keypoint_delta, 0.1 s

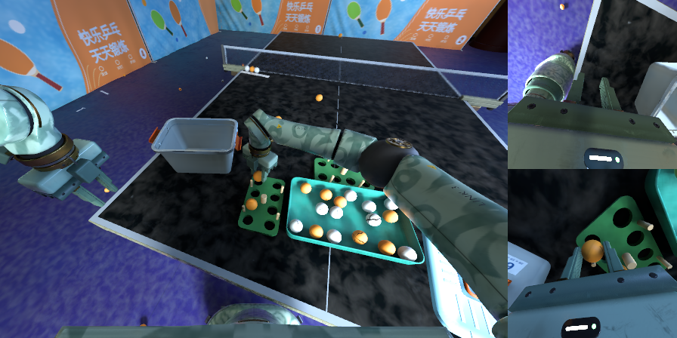R 18 485 379, 0 100 -1, 75 0 -66, 38. L -348 339 208, 0 100 0, 22 0 97, 30. Base. Head 0 50. Camera 1299, 0 77 64, 100 0 0

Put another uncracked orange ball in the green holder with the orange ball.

R500521499504500500497501506 L500500500500500500500500500 B500500500
